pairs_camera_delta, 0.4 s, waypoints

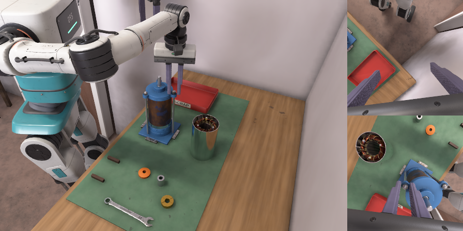R 2 -90 887, -2 76 65, -100 -6 4, 22. L -109 -411 1141, -3 76 65, -50 -57 65, 128. Base. Camera 737, 2 -76 -65

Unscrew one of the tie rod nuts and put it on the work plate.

R: position x=+0 y=+0 z=+0 grip=-22 | L: position x=+0 y=+0 z=+0 | base forward=+0 left=+0 turn_left=+0.0
